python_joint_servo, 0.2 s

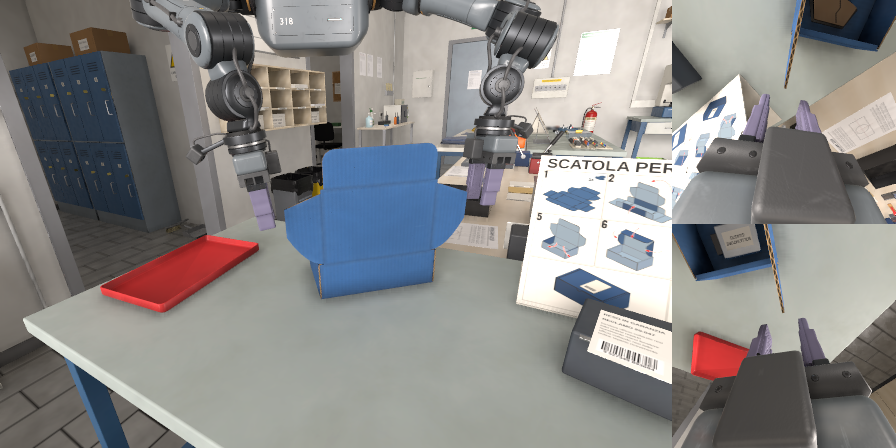R joints 73 14 -102 57 -64 1 34, 559 -98 190, -2 12 -99, 99 17 0, 40. L joints 52 49 -69 80 -74 -19 33, 485 331 190, 1 -7 -100, -99 -17 0, 40. Torso joints 645. Base. Camera 1115 15 377, -94 2 -35, 4 100 -4
right.servo_j([1.277, 0.240, -1.783, 0.987, -1.111, 0.020, 0.591])
right.gripper.move(0.040)
left.servo_j([0.906, 0.851, -1.211, 1.396, -1.287, -0.324, 0.574])
left.gripper.move(0.040)
torso.move(0.645)
base.move(0.000, 0.000, 0.000)

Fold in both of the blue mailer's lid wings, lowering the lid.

right.servo_j([1.272, 0.196, -1.780, 0.967, -1.115, 0.013, 0.604])
left.servo_j([0.914, 0.812, -1.213, 1.393, -1.300, -0.343, 0.609])
